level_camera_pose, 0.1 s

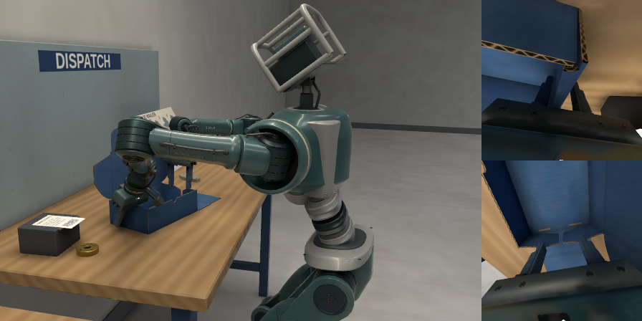R -208 430 1463, -2 100 -1, -89 -1 46, 64. L -355 488 1246, -38 89 24, -51 1 -86, 34. Base. Camera 515, 0 23 97, 100 -2 0
R448608616498600499411499546064 L411622562462589524449501414034 B500500500

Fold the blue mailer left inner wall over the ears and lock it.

R449612616499600500411499546064 L411621563460589523449499414034
